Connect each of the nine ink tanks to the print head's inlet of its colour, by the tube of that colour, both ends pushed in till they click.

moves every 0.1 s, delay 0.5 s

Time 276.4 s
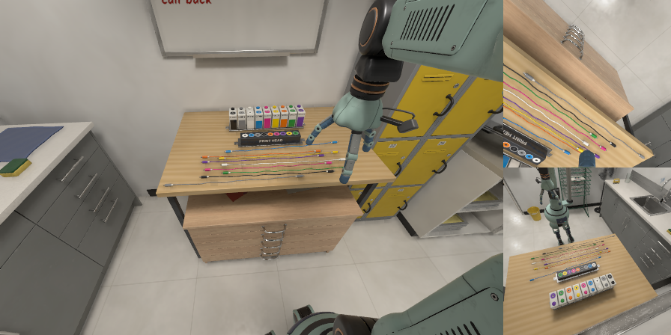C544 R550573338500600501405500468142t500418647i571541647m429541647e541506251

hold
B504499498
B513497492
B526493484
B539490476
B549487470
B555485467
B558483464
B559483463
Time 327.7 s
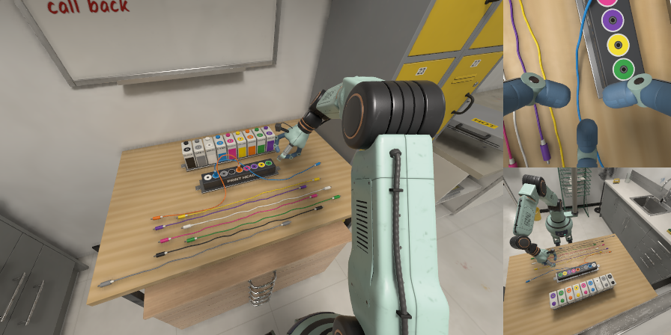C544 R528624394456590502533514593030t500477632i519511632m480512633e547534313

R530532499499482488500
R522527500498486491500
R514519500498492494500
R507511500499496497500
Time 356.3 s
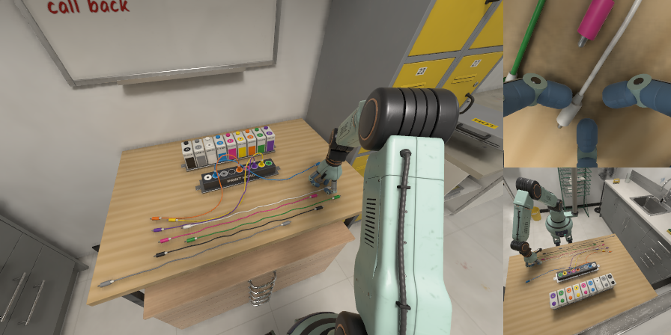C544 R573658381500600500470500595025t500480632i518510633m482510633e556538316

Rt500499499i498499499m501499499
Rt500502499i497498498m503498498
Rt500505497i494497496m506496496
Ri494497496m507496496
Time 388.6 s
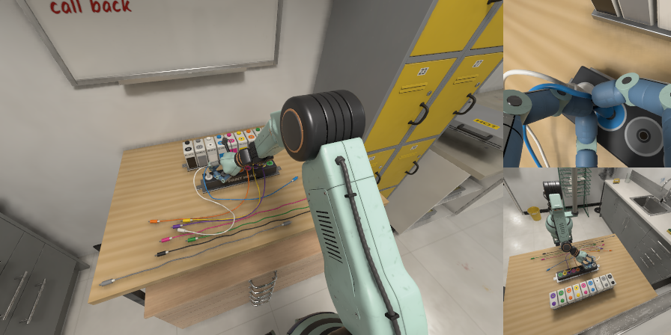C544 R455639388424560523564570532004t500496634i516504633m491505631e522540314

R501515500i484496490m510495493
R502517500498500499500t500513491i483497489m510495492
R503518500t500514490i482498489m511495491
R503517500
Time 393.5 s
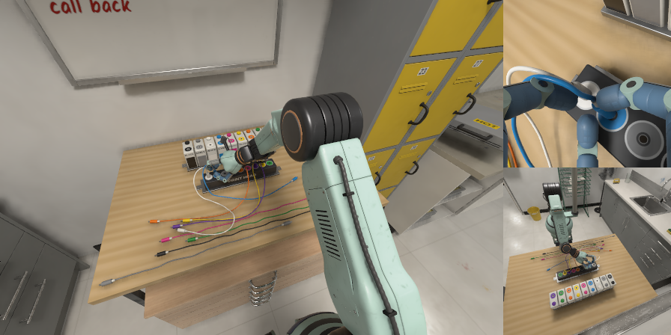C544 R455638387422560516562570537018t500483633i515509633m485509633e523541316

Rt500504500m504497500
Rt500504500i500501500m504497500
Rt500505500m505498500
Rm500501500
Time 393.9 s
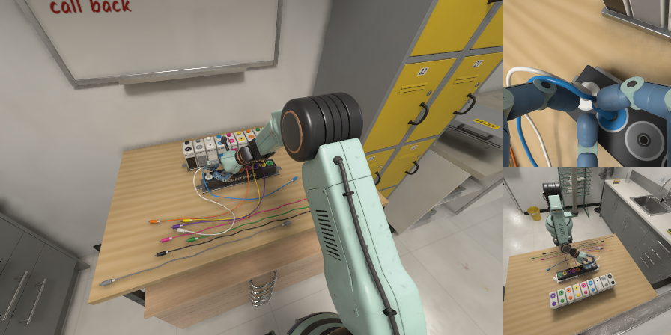C544 R455638387422560516561570537015t500486633i515509632m487508633e523541316

Rt500505500
Rt500506499
Rt500502499m502499498
Rt500502497i496499498m506496496
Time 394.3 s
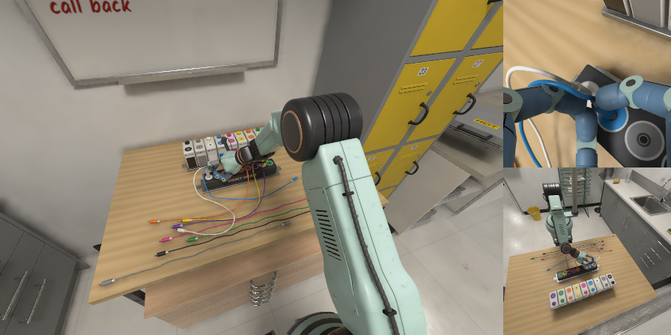C544 R455638387422560516561570537008t500491632i515508633m491504633e523541316

Rt500503496i494498497m508495495
Rt500504497
Ri493497497m508495495
Rt500505497m509495494
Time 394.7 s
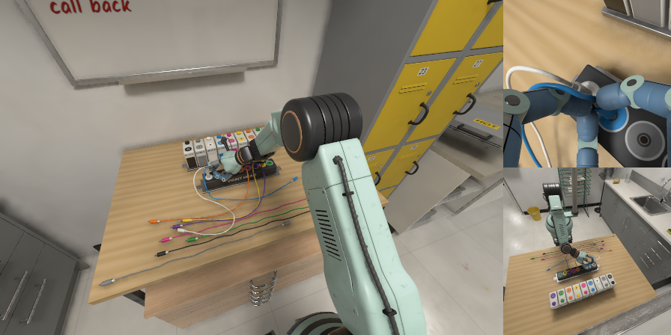C544 R455638387422560516561570537006t500496633i516508632m491506634e523541316

R500500500i492497496
R501500499t500506496i491497495m510495493
R502502498m511494492
R501506499t500507495i490496494
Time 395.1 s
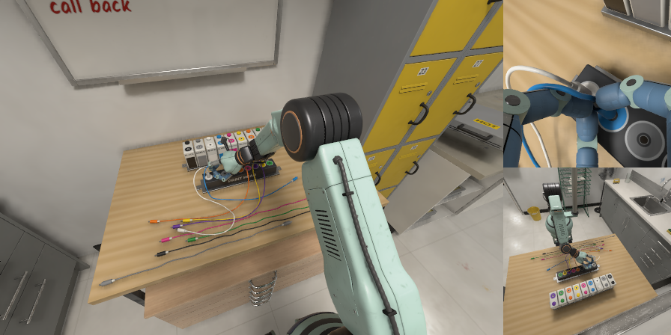C544 R455638387422560516561570537005t500496632i516507632m492505633e523541316

R501509500i489496493m512494491
R500511500t500508494i487497494
R501514500t500509493i486498493m513494490
R502517500m514494489
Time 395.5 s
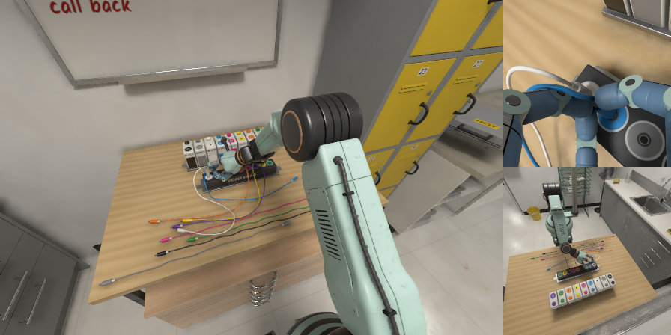C544 R455638387422560516561570537004t500496633i515507632m492504633e523541316

R503517501t500512492i485499492
Ri484501492m514494488
R504511502498500499500t500514491i483501492m515494487
R503502503
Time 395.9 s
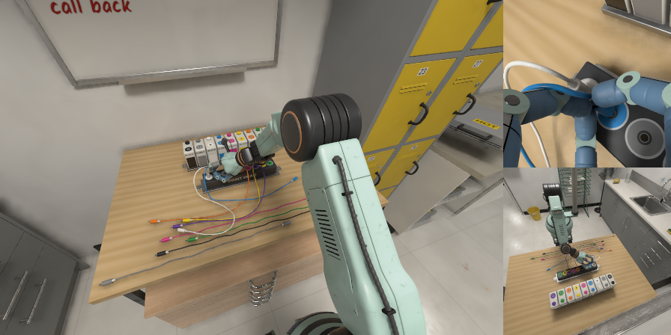C544 R455640387421560516561570537004t500495633i517503631m492503633e523542317

R503497503t500516490i482501490m516494485
R502498502
Rt500515490i481498488m517492484
Rt500514489i481496487m518491483
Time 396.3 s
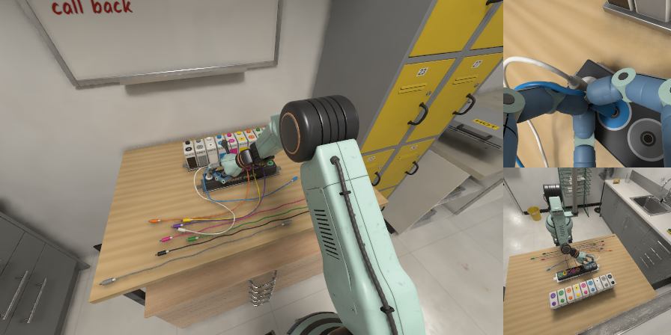C544 R455641387421559516560570538006t500492633i517499631m493501633e523543318

Rt500515488i480496486m519490482
R502503501i479495486m520490481
R503507501t500516487i479495485
R503511501m521489480
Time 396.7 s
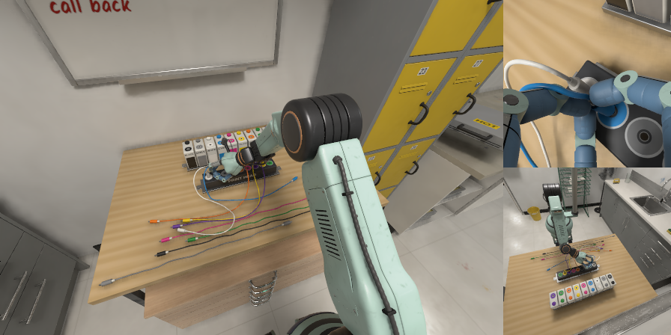C544 R456639387421560515561570537004t500495633i516502632m493503634e523542316

R503514501t500517486i478494484m521489479
R503517501i477494483m522489478
R503519502
R503519503t500520485i476496482m522490477
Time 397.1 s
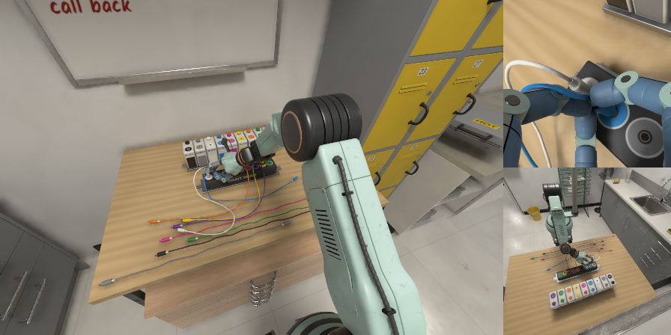C544 R456639387421560515561570537003t500495633i516502632m493503634e523542317

R503516504
R503516505t500521484i476499485m523489476
R504515505
R504515504t500522483i475499484m523489474
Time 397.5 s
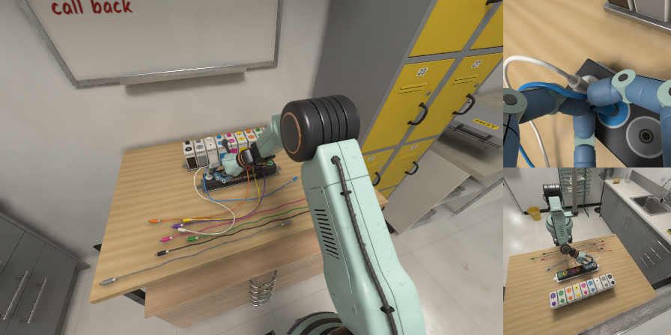C544 R456641387421559516560570538003t500493633i516498630m494501633e523543318

R503515503
R502515503t500523482i474498483m524489473
R502515503m525488472
R503514504
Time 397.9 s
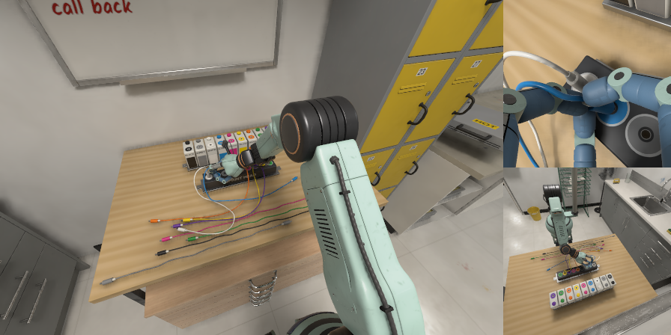C544 R456642387421559516560570538004t500493633i516496628m494501633e523543319

R503514506t500524481i474498483m525488471
R501510507t500524480i474498482m526487469
R500502506
R499497506t500525479i473498481m526487468
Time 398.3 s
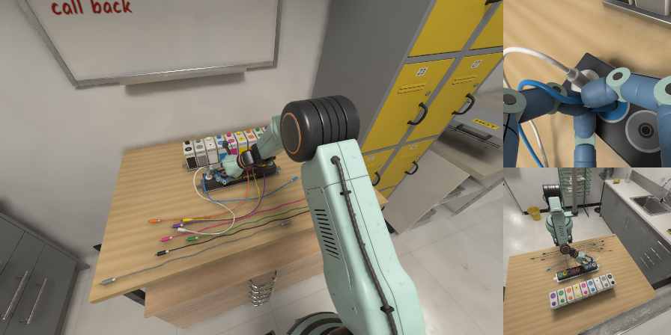C544 R456642386421559516560570538003t500493632i515495627m494501633e523543319

R499498506i472497480m527486467
Rt500524478i472495479m527486466
Rt500524477i471493477m528485465
R502501504t500524476i470493476m528485463
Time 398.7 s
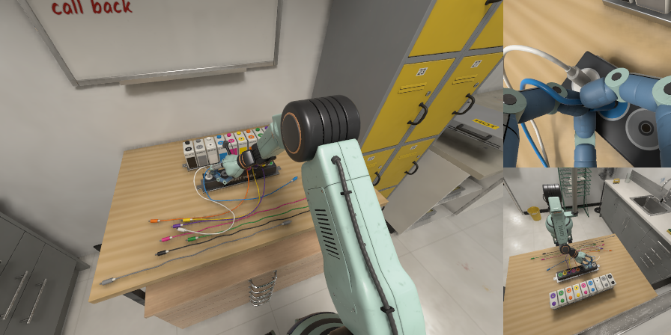C544 R456641386421560515561570537003t500493633i515495627m494501633e523543318

Rt500525476i470493475
R502500505t500525475i470492474m529484461
R502500507i469492474
R502500508t500526474i469491473m530484460
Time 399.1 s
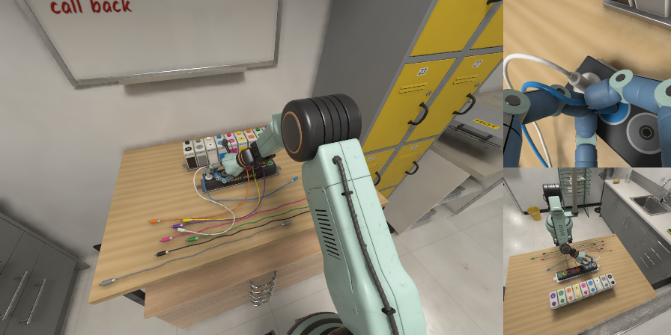C544 R456640386421560515561571537001t500496633i515499628m495502633e523542317

R502501508t500526473i468491472m530484459
Rt500526472i468490470m531484457
hold
hold
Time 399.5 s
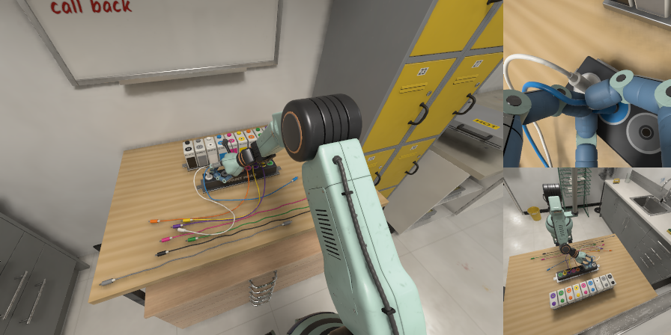C544 R456640386421560515561571536000t500496633i515499629m494502633e523542317

R503505505t500526473i468491471m530484459
R503508506t500525475i470491474m529485462
R503511506t500524477i471492476m528485465
R502513507t500523478i472492477m528486466
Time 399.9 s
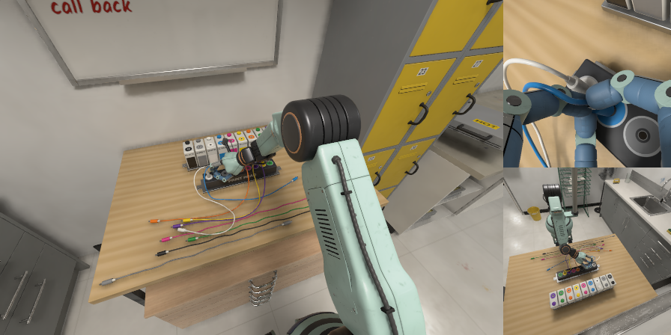C544 R456640387421560515561571536001t500496633i515500629m494502633e523543318

R503515507t500523479i472493479m527486468
R503516507
Ri473494479m527488469
R503511505
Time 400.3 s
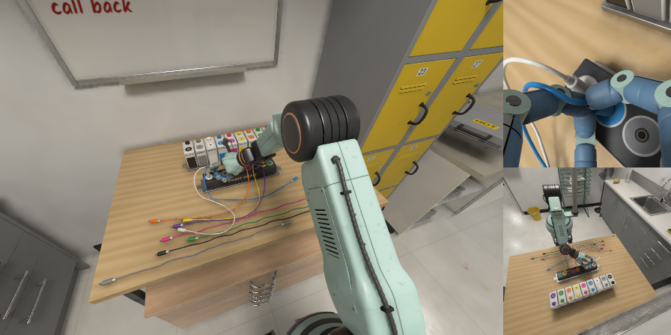C544 R456640388421559515560571537001t500496633i515500629m494502633e523543318

R502505504t500523480i473494480m527488470
R501499502
R501498502
hold
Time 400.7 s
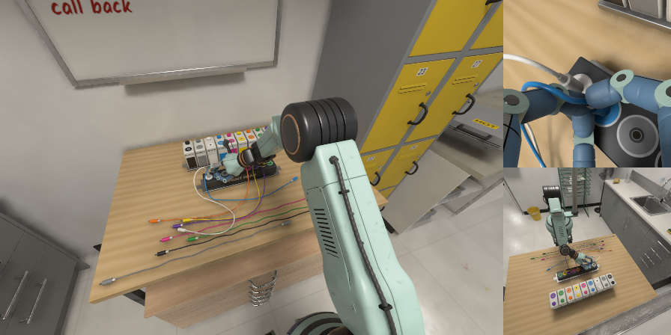C544 R456642388421559515560571537002t500494633i515499629m494500633e523544319

hold
Rt500521480i474491479m526487470
R502499503t500513487i480494486m518492480
R502498503t500496496i493502497m502502493
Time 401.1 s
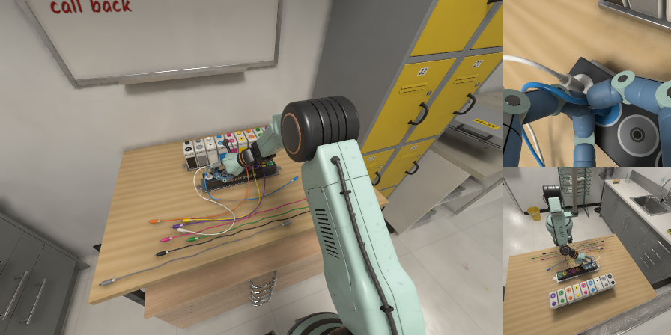C544 R457641387421560515561571536001t500496633i515501630m494501634e523543318

R502497502t500483500i504508501m488509498
R503496502t500480502i506509503m487511500
R503495501t500482501i508509503m489510501
R505490499501499499500t500488499i504505502m494505501
R509483498503499499500i501502500
R516470496506497497500i499500500
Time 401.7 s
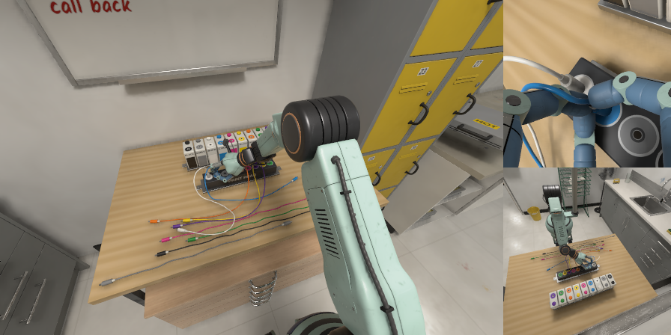C544 R457641388421560515561571536002t500495633i515502630m493501633e523543318

R523458495509494494500t500501500
R530452494511493490500t500505501
R536455493512493487500t500506501m501500500
R546466491511493485500
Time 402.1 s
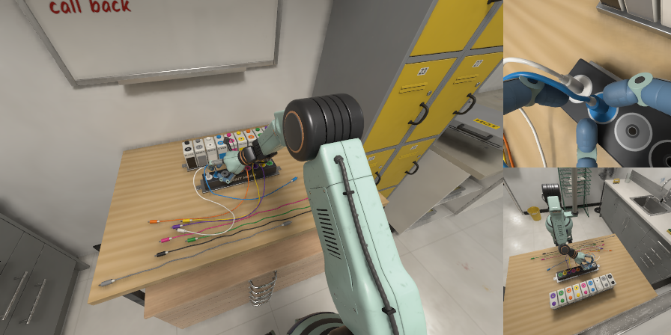C544 R458638388422560515561570537032t500474632i521512633m480511632e524541316

R555480490508494484500t500502500
R560495489504496483500
R563505489502497482500
R563513489501497482500
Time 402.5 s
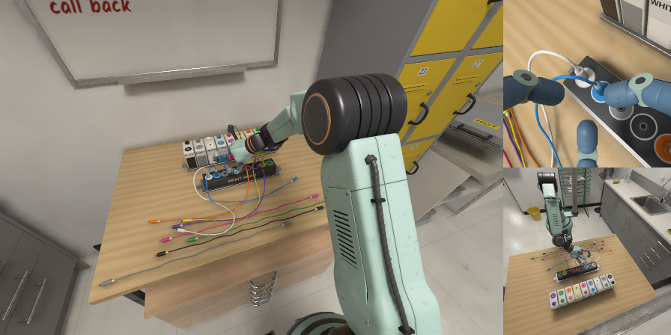C544 R468622386426565518564559550033t500473632i520512633m480512633e530530306

R563518489499497482500
R562522490497496482500
R560526490496496482500
R559529490495495482500
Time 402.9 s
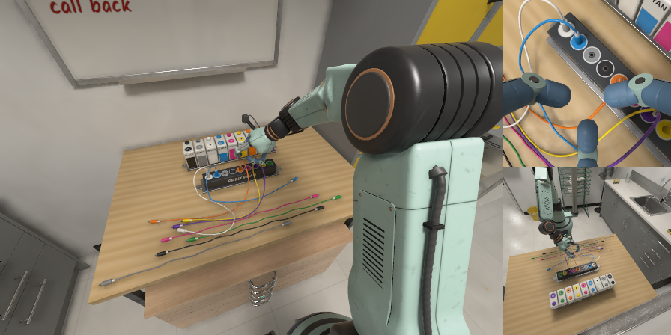C544 R491612382441578522570536562030t500477633i520512633m481512632e537519293

R559530490494494482500
R557532491493494483500
R554532492493494484500
R545529493494495487500
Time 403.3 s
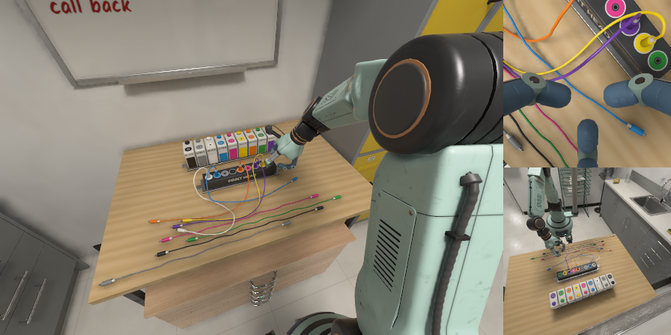C544 R520619377462590519573517566030t500477633i520512633m481512632e542518291

R535524494495496490500
R523517496496498494500
R512511498498499497500
hold
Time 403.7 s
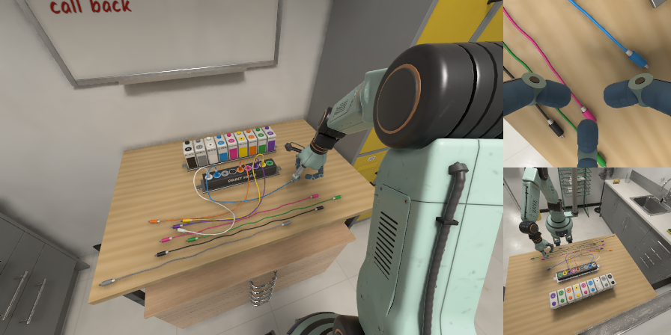C544 R546632372484598509570504571030t500477633i520512633m481512632e546521296

R501501500
hold
hold
R496508498
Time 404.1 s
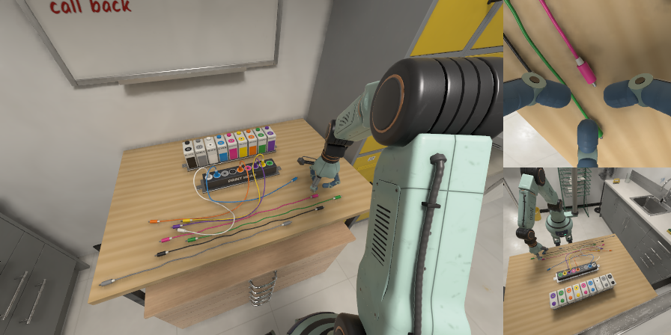C544 R562642370498600501566500575030t500477633i520512633m481512632e549525302

R491516496499500499500
R488524494
R488528494
R492524496
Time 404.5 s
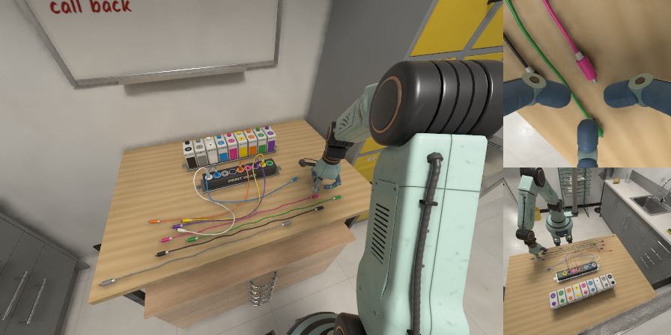C544 R563644369499600501566500575030t500477633i520512633m481512632e550526303

R496518498t500505500i495497500m505497500
R499512499t500501499i499499499m501499499
R500508500t500502499i496498498m504497498
R500505500t500504500i496497500m504497500
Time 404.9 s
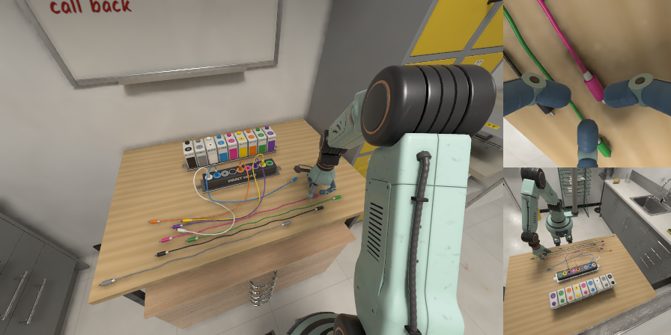C544 R559652367500600500566500575030t500477633i520512633m481512632e549528305

R500503500t500509501i496498501m503498501
R500502500t500504501i497498501m503498501
R501502500t500504500i496498500m504498500
Rt500504500i496498500m504498500
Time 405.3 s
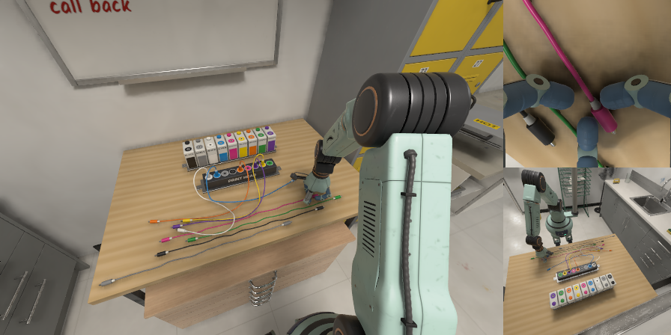C544 R558659367500600500566500575024t500480632i518510632m483510632e548531309

R500502500i500501500m500500501
Rt500504500i501501500m499501500
Rt500505500
hold
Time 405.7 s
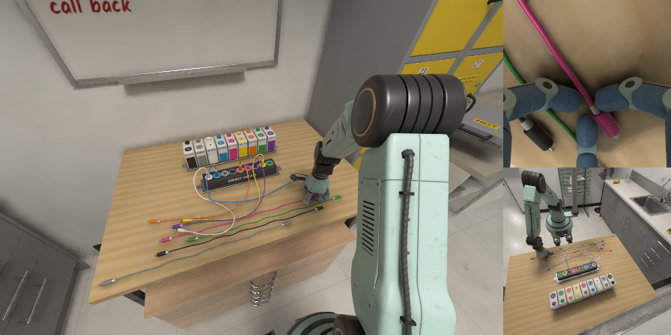C544 R558660367500600500566500575014t500486633i514508632m486508632e548532310

Rt500504500
Rt500505500
hold
Rt500505500
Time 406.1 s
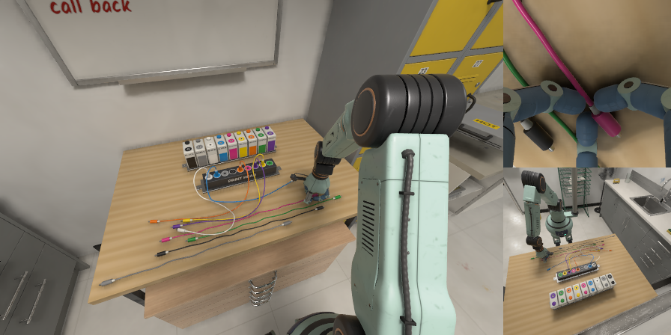C544 R558660367500600500566500575010t500490632i513508632m487507632e548532310

Rt500501499i498499499m502499499
Rt500502498i495497498m505497498
Rt500504497i492495496m508496496
Rt500505497i492495496m507496496
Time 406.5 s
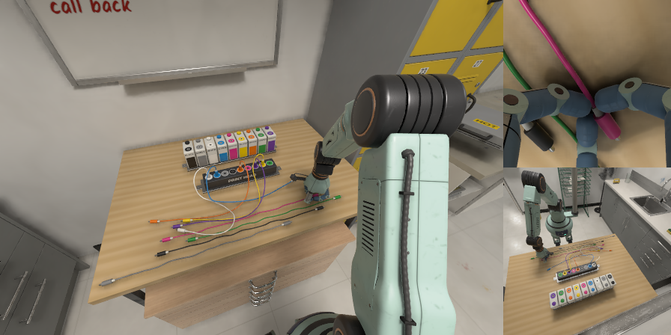C544 R558660367500600500566500575008t500495632i514508632m487508632e548532310

hold
hold
hold
R498494501500501500500
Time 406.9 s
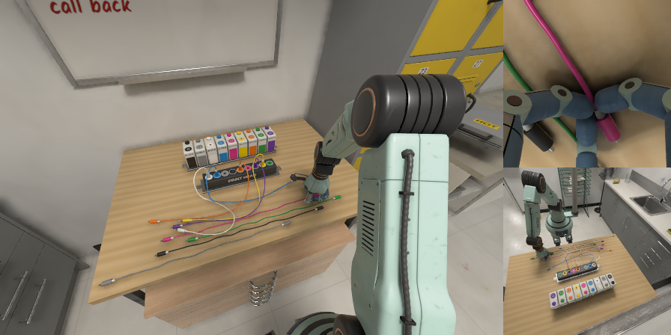C544 R558660367500600500566500575004t500497632i513508632m489506631e548532310

R494485503500503501500
R487472506502506505500t500503498i496497497m503499498
R480461509504509509500
R471456514504513513500
R463458518504514516500i495496497m504498498
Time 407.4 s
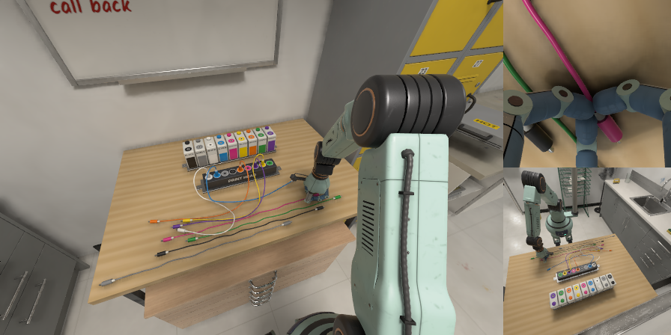C544 R558660367500600500566500575002t500498632i511508631m490505631e548532310

R456464522503513519500t500504497i494495496m505498497
R450470524502512521500t500505497i493495496m505497497
R447474526501511522500
R447477527500510523500
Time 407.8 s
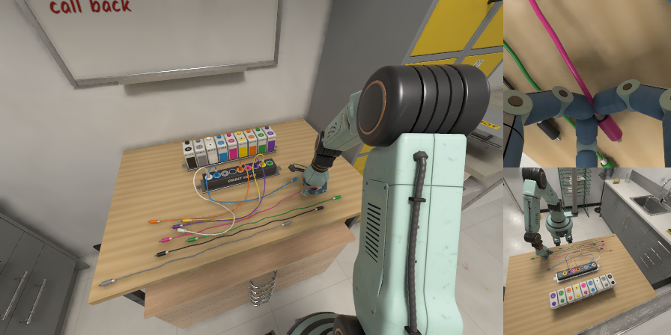C544 R552649369493600504572502569002t500498632i512508632m490505631e547527304

R446480528499509524500m506497497
R445484528498508524500
R445489529497507525500
R446496529496506525500
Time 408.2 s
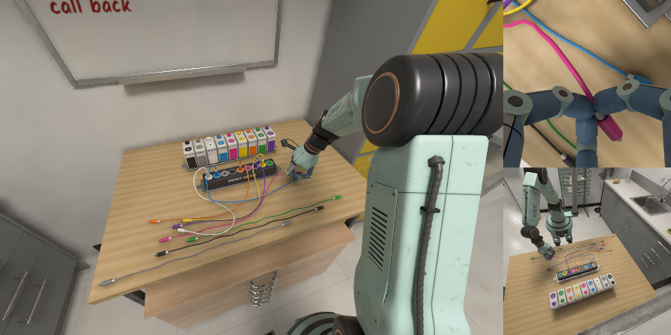C544 R532632379469594512582521554002t500498632i511508632m490505631e545523300

R453510525494506523500
R463522519493506521500
R477530510493506516500
R489532503494505510500
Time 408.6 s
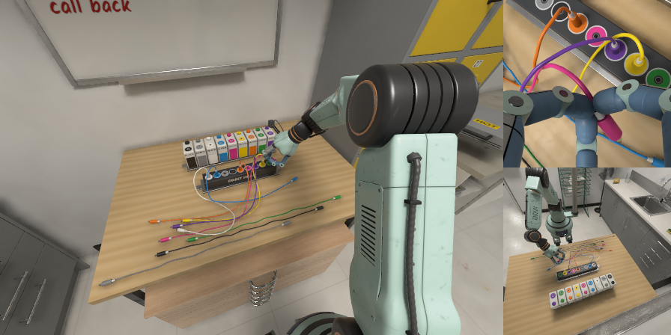C544 R508623391441579516577549542001t500498632i511508632m491505631e542528306

R496524499497502505500m505498497
R499515498t500504498i495496497m503498498
R500507499
hold
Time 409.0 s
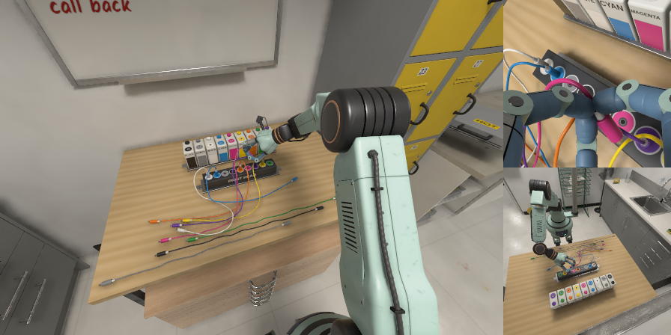C544 R487625401419557516559575530001t500498632i511508632m491505631e539541318

Rt500504497m504498497
hold
R500501500
R500505501m504499498
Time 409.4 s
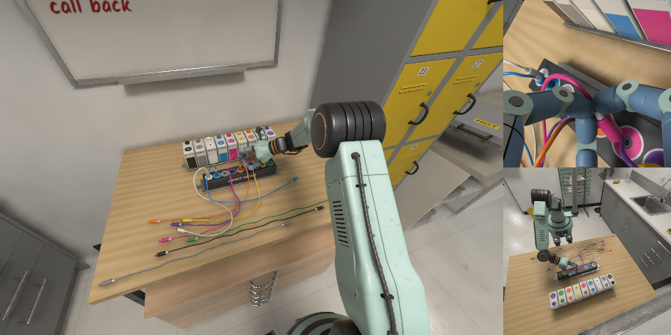C544 R484635401415550516553582524001t500498632i511507632m491505632e539548324

R501508501
R501509501t500503498m503499498
R501508500i496496497
R502506498502500498500
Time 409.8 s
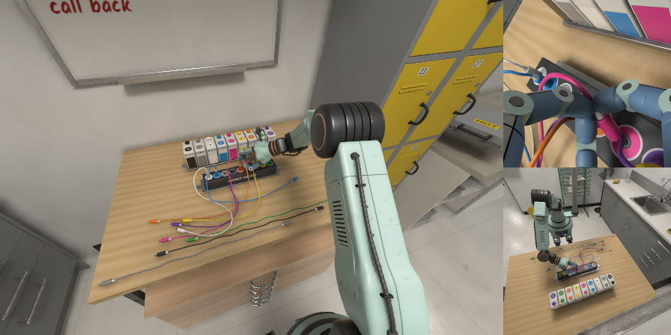C544 R484635401415550517553582524002t500498633i511508632m490505632e539548324

R505504497503500496500t500504497i495497497m504499498
R507502496503501495500t500505496i494497496
R508503495503501495500t500506496i493497496m505499497
R508504495503500495500
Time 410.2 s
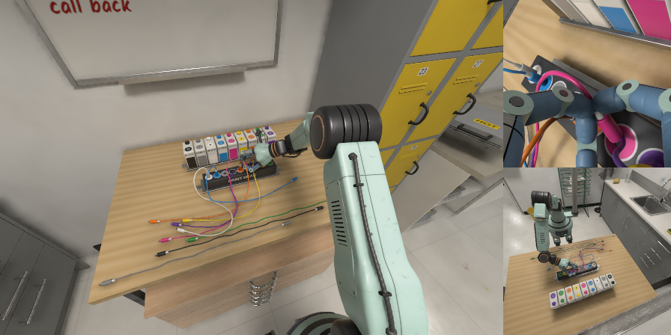C544 R484638402415550516553582524002t500498633i511507632m490505632e539550325

R507503496503500495500
R507503496503500495500
R507504496503500495500
R505504498
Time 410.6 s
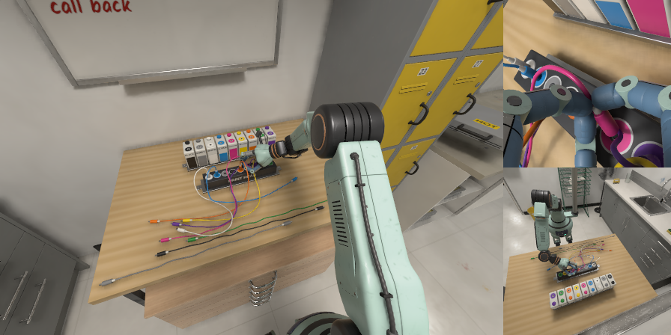C544 R485639401417553519556578527004t500496634i514505633m490504632e539548324

hold
hold
hold
hold
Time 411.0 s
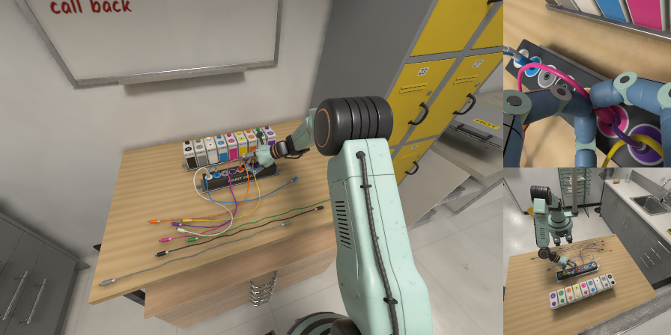C544 R488639399421558522562572531004t500496633i515502633m490504632e539544321

R499507500499500499500
R499510501499500498500t500510492i484497491m510495492
R500512501t500517487i476493483m517491485
R501515501t500521481i472491476m522489478
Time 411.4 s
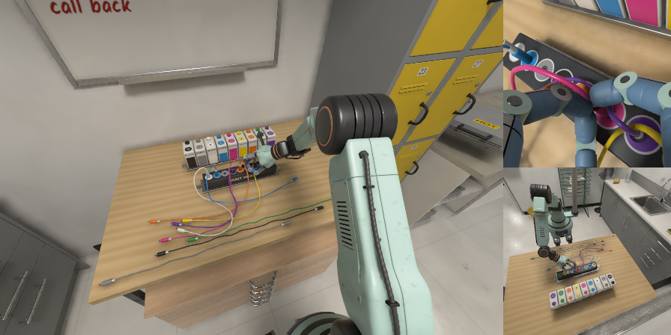C544 R489639399423559523564570532004t500496633i516502633m490504632e539543320

R502518502
R503519503
R504517503i473493481
R503514503
